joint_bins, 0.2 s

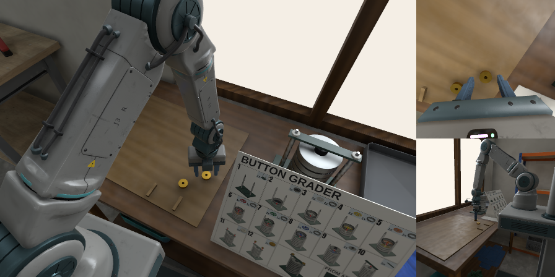R joints 16 49 -1 120 3 12 -44, 460 -121 42, 0 0 -100, 41 -91 0, 52. Torso joints 588. Base. Camera 59 -265 753, 59 21 -78, 35 -94 2

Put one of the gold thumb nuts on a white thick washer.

129 135 129 126 128 124 128 122 128 128 128 128
